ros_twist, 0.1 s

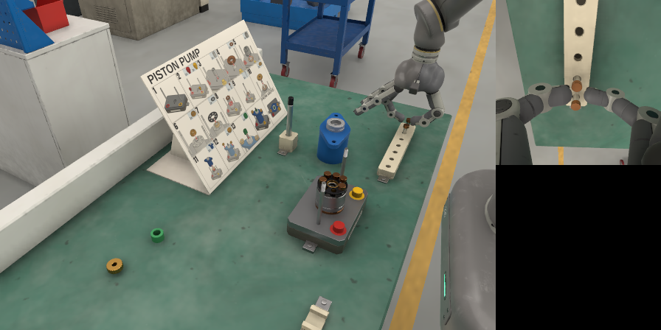R 216 -573 57, 0 1 -100, 99 -15 0, 14, tips 0 -20 158, 30 125 157, 0 17 160, -30 125 157. Base. Camera 270 418 609, 30 -73 -61, -93 -37 -1

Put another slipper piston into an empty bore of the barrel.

twist: {linear: {x: -0.003, y: -0.003, z: -0.006}, angular: {x: 0.00, y: 0.00, z: 0.00}}
gripper: {position: 0.014}
thumb: {thumb_x: 0.000, thumb_y: 0.000, thumb_z: 0.000}
index: {index_x: 0.000, index_y: 0.000, index_z: 0.000}
middle: {middle_x: 0.000, middle_y: 0.000, middle_z: 0.000}
ring: {ring_x: 0.000, ring_y: 0.000, ring_z: 0.000}
cmd_vel: {linear: {x: 0.000, y: 0.000}, angular: {z: 0.00}}
